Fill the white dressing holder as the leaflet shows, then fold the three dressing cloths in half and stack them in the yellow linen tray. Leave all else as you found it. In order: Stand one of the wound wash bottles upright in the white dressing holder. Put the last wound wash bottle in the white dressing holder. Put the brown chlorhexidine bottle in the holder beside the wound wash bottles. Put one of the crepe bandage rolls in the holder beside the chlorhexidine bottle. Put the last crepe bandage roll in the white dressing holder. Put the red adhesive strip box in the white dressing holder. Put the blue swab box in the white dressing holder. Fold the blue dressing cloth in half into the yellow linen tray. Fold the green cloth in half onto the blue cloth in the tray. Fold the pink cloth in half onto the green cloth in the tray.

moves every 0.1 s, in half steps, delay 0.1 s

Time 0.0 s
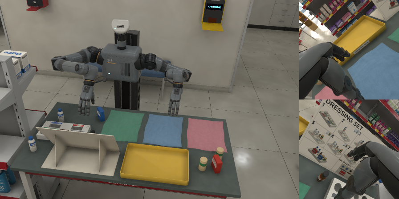C533 R420739583500600500481500402096t517487622i529606624m506607625r482607621e357706664 L550752610500600500517500598096t517513622i529394623m506393625r482393621e579744711

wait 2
Rr501490501
Rr504458495
Rr505437468
Rr504449448
Rr501477454
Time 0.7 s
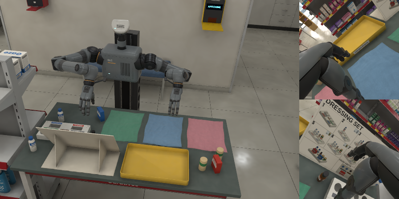C533 R420739583500600500481500402096t517487622i529606624m506607625r486563614e357706664 L550752610500600500517500598096t517513622i529394623m506393625r482393621e579744711

hold
Rr500500492
hold
R493502505t500506502i499494501m500494500r500500499
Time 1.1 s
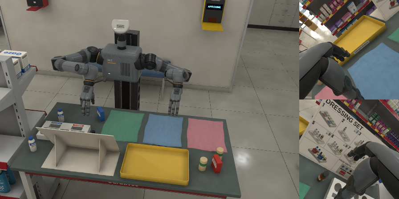C533 R420739583500600501481500402096t517487622i529606624m506607625r487540568e357706664 L550752610500600500517500598096t517513622i529394623m506393625r482393621e579744711

R483504512t500511502i499489501m500488500
R469506522t500512502i499489501m500488500
R459508528t500511500i499488500m500488500
R446514538t500509499i500495500m500495500
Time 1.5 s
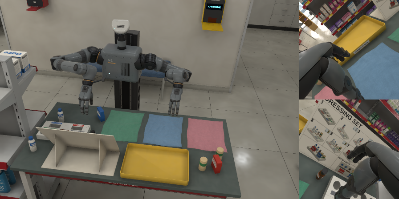C533 R416740586500600501481500402082t517497624i528595625m506596625r487540567e353707667 L550752610500600500517500598096t517513622i529394623m506393625r482393621e579744711

R434516546t500502500i500496500m500495500
R428518550t500501500i500501500m500499500
R427518551t500510500i500495500m500495500r500500499
R428518550t500502500i500498500m500498500r500501500
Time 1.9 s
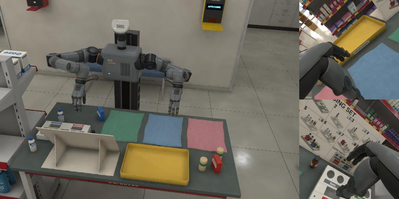C533 R403744595500600500481500402070t517503624i527589625m506590625r487540567e342708679 L550752610500600500517500598096t517513622i529394623m506393625r482393621e579744711

R427520551t500508500i500495500m500494500r500500499
R427518551t500497500i500501500m500500499r500500501
R427518551i500501500m500501500
R427518551500498500500
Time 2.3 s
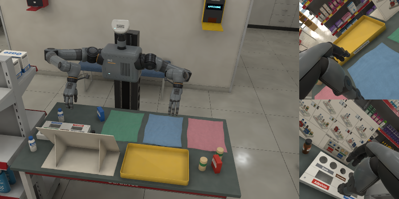C533 R387748606500600500481500402059t517510624i527586625m506585624r487540566e333706698 L550752610500600500517500598096t517513622i529394623m506393625r482393621e579744711

R428518550
R428520550
R425520550
R434530546
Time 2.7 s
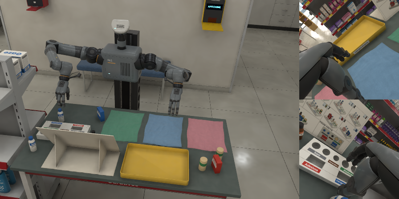C533 R371752617500600500482500402064t517507624i527587625m506587625r487540567e330698719 L550752610500600500517500598096t517513622i529394623m506393625r482393621e579744711

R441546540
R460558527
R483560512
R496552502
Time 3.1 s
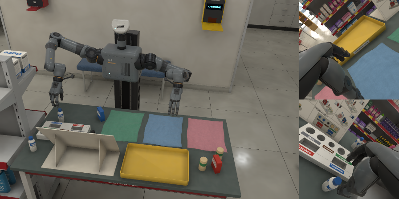C533 R358761626500600500482500402064t517507624i527587625m506587625r487540567e333691731 L550752611500600500517500598096t517513622i529394623m506393625r482393621e579744711

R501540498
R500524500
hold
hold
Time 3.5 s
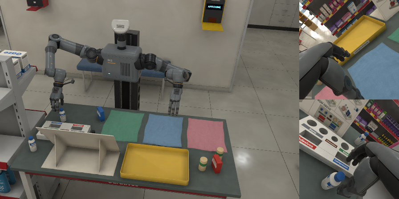C533 R358770626500600500482500402064t517507624i527587625m506587625r487540567e332694729 L550752610500600500517500598096t517513622i529394623m506393625r482393621e579744711

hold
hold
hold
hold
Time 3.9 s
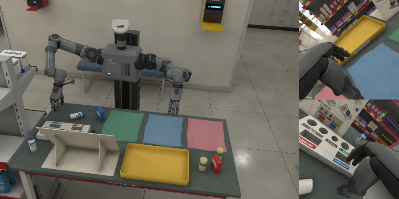C533 R358770626500600500482500402064t517507624i527587625m506587625r487540567e332694729 L550752610500600500517500598096t517513622i529394623m506393625r482393621e579744711

B498500500
B489500500
B475500500
R502496507 B461500500
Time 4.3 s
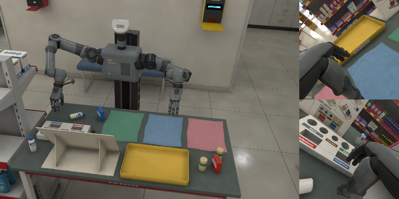C533 R358770627500600500482500402064t517507624i527587625m506587625r487540567e333694731 L550752611500600500517500598096t517513622i529394623m506393625r482393621e579744713

B453500500
B454500500
B464500500
B480500500
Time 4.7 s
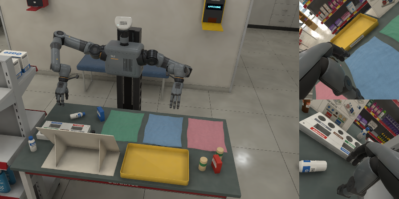C533 R362769647500600500482500402064t517506624i527587625m506587625r487540567e336694749 L554751631500600500517500598096t517513622i529394623m506393625r482393621e582744731

hold
hold
hold
hold
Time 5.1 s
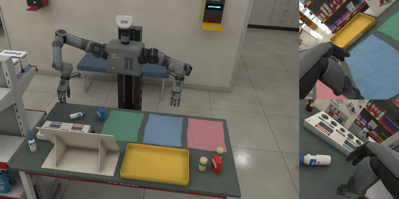C533 R363770651500600500482500402064t517506624i527587625m506587625r487540567e337694754 L555752635500600500517500598096t517513622i529394623m506393625r482393621e583744736

hold
hold
hold
hold
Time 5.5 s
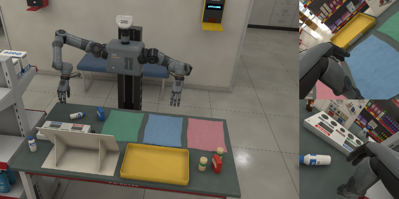C533 R363770652500600500482500402064t517506624i527587625m506587625r487540567e337694754 L555752636500600500517500598096t517513622i529394623m506393625r482393621e583744736

hold
hold
R506502499500496503500t500502500i500499500m500498500r500500499
R509506495499492507500t500514499i500494500m500493499r500500498
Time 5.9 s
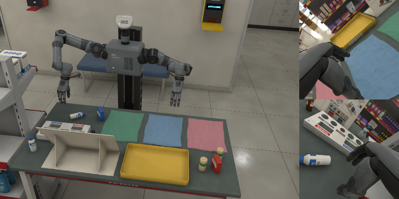C533 R363770651500600500482500402064t517506624i527587625m506587625r487540567e337694754 L555752635500600500517500598096t517513622i529394623m506393625r482393621e583744736

R516508493498488509500t500503500i500499500m500498500r500500499
R522510492498486512500t501515499i499492500m500492499r500500498
R526512490497482516500t500494500i500501500m500502501r500500501
R530516488498478519500i500502500m500503500
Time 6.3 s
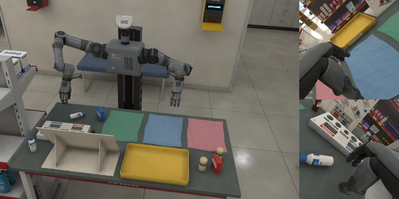C533 R366772650493600499490498401052t517515624i527583625m506583624r487540566e336696751 L555752635500600500517500598096t517513622i529394623m506393625r482393621e583744736

R533518488496476520500
R534518487496476520500
R534516487496476520500
R533518488496476520500
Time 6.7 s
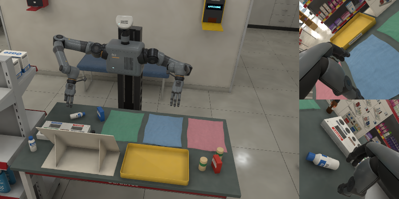C533 R372775647479598494508496400059t517509624i527585625m506585624r487540567e334702745 L555752635500600500517500598096t517513622i529394623m506393625r482393621e583744736

R533518488498476519500
R533518488498476519500
R533518488496476520500
R532518490496476520500
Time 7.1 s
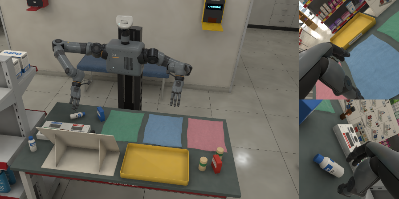C533 R379779644467593487527497404060t517509624i527585625m506586624r487540567e334708739 L555752635500600500517500598096t517513622i529394623m506393625r482393621e583744736

R528516492497480516500
R522512492497484513500
R518508494497488510500
R513506497499490507500
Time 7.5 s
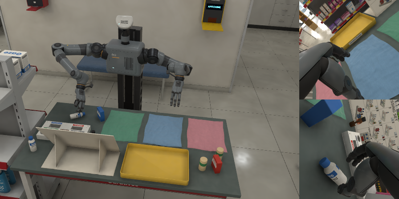C533 R384783642458588480542499409060t517509624i527585625m506586624r487540567e334713733 L555752635500600500517500598096t517513622i529394623m506393625r482393621e583744736

R506504499
hold
R500500500
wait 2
R500504500
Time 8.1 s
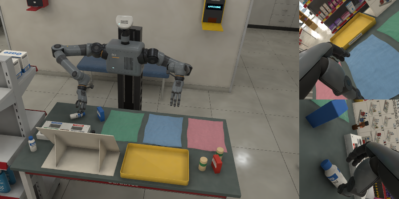C533 R386783641456587477546500411060t517509624i527585625m506586624r487540567e335715732 L555752635500600500517500598096t517513622i529394623m506393625r482393621e583744736

R500508500
R500510500
R500510500
R500510500
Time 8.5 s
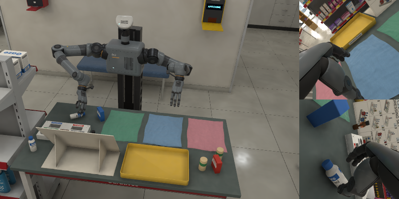C533 R386785641456587477546500411060t517509624i527585625m506586624r487540567e335715731 L555752635500600500517500598096t517513622i529394623m506393625r482393621e583744736

R500512500
R498512499
R498510499
R500510500
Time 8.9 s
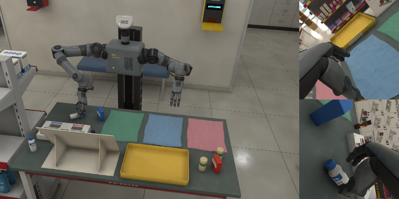C533 R386787641456587477546500411060t517509624i527585625m506586624r487540567e335717731 L555752635500600500517500598096t517513622i529394623m506393625r482393621e583744736

R500512500
R500512500
R502510501
R502510501
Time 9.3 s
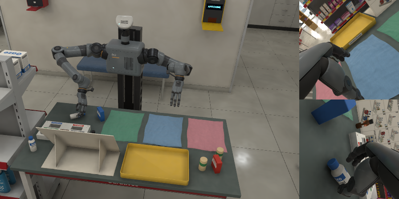C533 R386790641456587477545500411060t517509624i527585625m506586624r487540567e335718731 L555752635500600500517500598096t517513622i529394623m506393625r482393621e583744736

R500510500499500502500
R498512499
R500512500
R500510500
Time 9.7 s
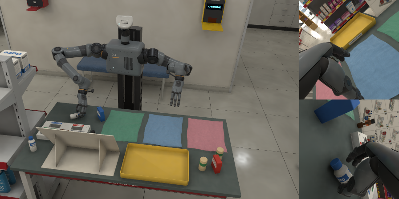C533 R386792641455586477545500411060t517509624i527585625m506586624r487540567e335719730 L555752635500600500517500598096t517513622i529394623m506393625r482393621e583744736

R500510500
R500510500
R500506500
hold
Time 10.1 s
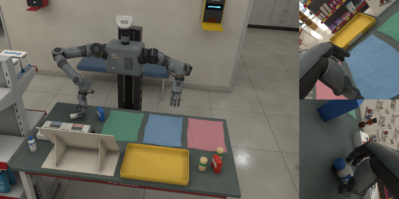C533 R386795641455586477545500411060t517509624i527585625m506586624r487540567e335721730 L555752635500600500517500598096t517513622i529394623m506393625r482393621e583744736

hold
Rt500504500i500498500m500497500
Rt500506500i500496500m500495500
hold
Rt500504500i500496500m500495500
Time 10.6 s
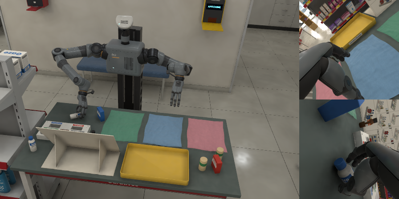C533 R386795641455586477545500411053t517513624i527582625m506582624r487540567e335721730 L555752635500600500517500598096t517513622i529394623m506393625r482393621e583744736

Rt500504500i500495500m500495500
Ri500495500m500495500
Rt500503500i500495500m500495500
Rt500504500i499494500m500495500
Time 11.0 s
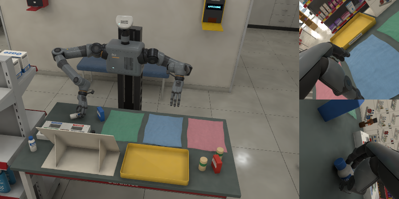C533 R386795641455586477545500411043t517517624i526577625m506576624r487540567e335721730 L555752635500600500517500598096t517513622i529394623m506393625r482393621e583744736

Ri499494500m500495500
Rt500504500i499494500m500495500
Rt500504500i499494500m500495500
Rt500504500i500496500m500495500
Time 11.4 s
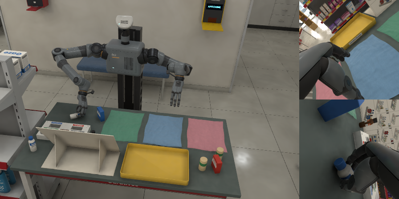C533 R386795641455586477545500411033t517520624i526570625m506570624r487540567e335721730 L555752635500600500517500598096t517513622i529394623m506393625r482393621e583744736

Rt500499500i500499499m500495500
Rt500504499i500497499m500499500
Rt501509498i500495499m500499499r500500498
Rt501514498i499494499m500498499r500500497
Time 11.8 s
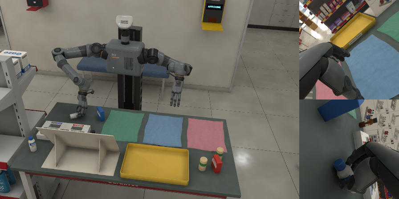C533 R386795641455586477545500411032t517520624i525568625m506568625r487540567e335721730 L555752635500600500517500598096t517513622i529394623m506393625r482393621e583744736

Rt501512498m500496498
Ri499493498r500500497
Rm500495498r500500497
Rr500500497
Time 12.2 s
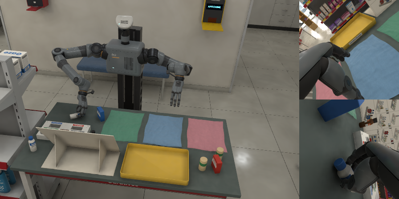C533 R386795641455586477545500411030t517522624i525568625m506568624r487540563e335721730 L555752635500600500517500598096t517513622i529394623m506393625r482393621e583744736

hold
R500500500m500496499r500500497
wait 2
R498488499r500501498
R500474497
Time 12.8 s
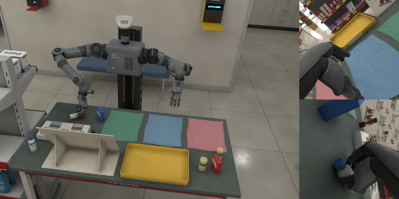C533 R386795641455586477545500411030t517522624i525568625m506568624r487541558e335721730 L555752635500600500517500598096t517513622i529394623m506393625r482393621e583744736

R499456494
R499444492r500501499
R501438483500502497500
R505438475498504493500
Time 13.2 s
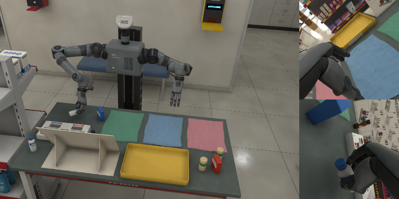C533 R386785639456587477545500411029t517522624i525568625m506567624r487542557e335717730 L555752635500600500517500598096t517513622i529394623m506393625r482393621e583744736

R502454476495510488500
R501468477491518480500
R502480481489520476500
R504482480489520476500
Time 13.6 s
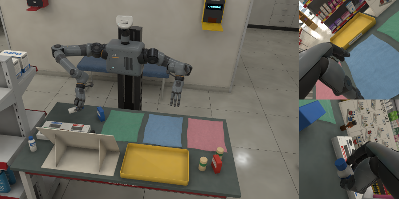C533 R387775634464590477536490407029t517522624i525568625m506567624r486542556e335714730 L555752635500600500517500598096t517513622i529394623m506393625r482393621e583744736

R503484477490520474500
R505484475489520476500
R505486475489520476500
R506484474489520476500
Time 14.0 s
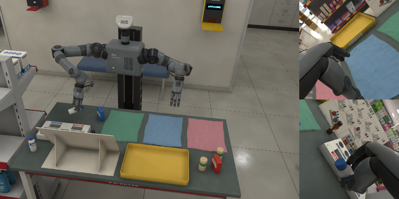C533 R388772628477594474518478404029t517522624i525568625m506567624r486542556e335716730 L555752635500600500517500598096t517513622i529394623m506393625r482393621e583744736

R505484475491520477500
R505484475489520476500
R506486477489520476500
R505486475489520476500
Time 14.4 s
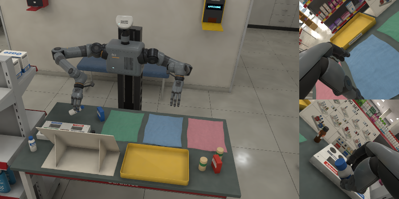C533 R390769623491595469498469405029t517522624i525568625m506567624r486542556e336719728 L555752635500600500517500598096t517513622i529394623m506393625r482393621e583744736

R506486474489520476500
R506486474491520477500
R506488477491520477500
R506490477489520476500
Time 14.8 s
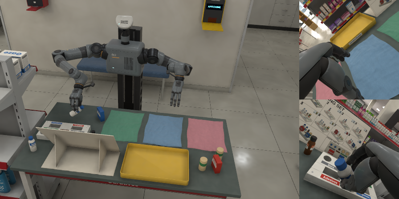C533 R391766617503593462478464409029t517522624i525568625m506567624r486542556e337723725 L555752635500600500517500598096t517513622i529394623m506393625r482393621e583744736

R505490475489520476500
R506490474489520476500
R506492471489520476500
R506496471491520477500
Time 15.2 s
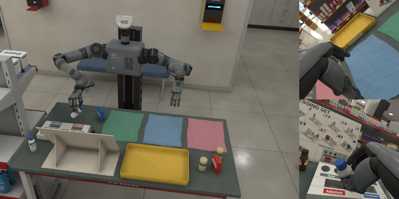C533 R393764611513588454457463418029t517522624i525568625m506567624r486542556e338728722 L555752635500600500517500598096t517513622i529394623m506393625r482393621e583744736

R507496469491520477500
R507496469489520476500
R507498469489520476500
R508500468489520476500
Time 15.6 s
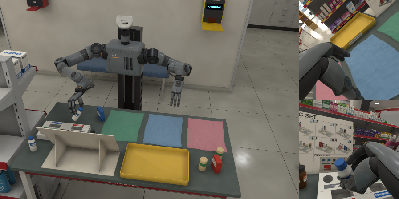C533 R395763604521580445439467428029t517522624i525568625m506567624r486542556e342735718 L555752635500600500517500598096t517513622i529394623m506393625r482393621e583744736

R507500467491520477500
R508502468491520477500e522520474
R511502468489520476500e515486466
R511502468489520476500e509452458
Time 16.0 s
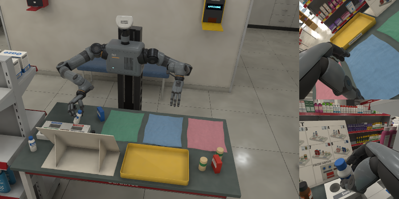C533 R397763596526572435423475441029t517522624i525568625m506567624r486542556e347741712 L555752635500600500517500598096t517513622i529394623m506393625r482393621e583744736

R508500468489520476500t502511498i499493499r500501500e508440455
R507502467491520477500e513444456
R505502468491520477500e519454458
R508504471489520476500e523468462
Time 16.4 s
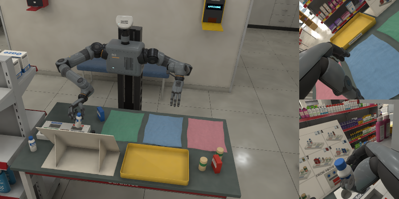C533 R398763588528561426412485455029t517522624i525568625m506567624r486543556e349730703 L555752635500600500517500598096t517513622i529394623m506393625r482393621e583744736

R507508475490520474500e525480466
R506512479492518478500e527482467
R507526482496512486500e523478472
R504540485e524482473
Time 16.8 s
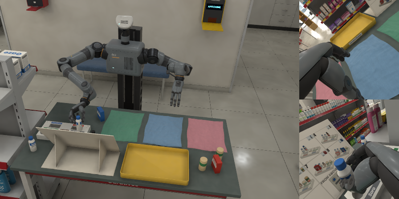C533 R400766582526550418405499469029t517522624i525568625m506567624r486543556e355725695 L555752635500600500517500598096t517513622i529394623m506393625r482393621e583744736

R502540491e519484480
R500530497498500499500e514488486
R499516502e504492495
hold
